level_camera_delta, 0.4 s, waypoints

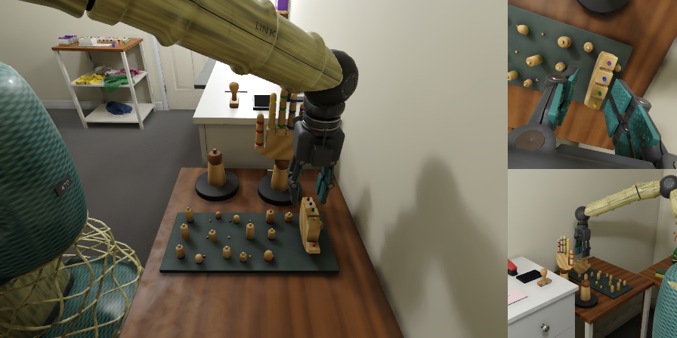R 120 356 421, -1 100 0, 100 1 2, 46. Base. Camera 506, 1 58 81, 100 -2 0

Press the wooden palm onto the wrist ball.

R509511498500500499500
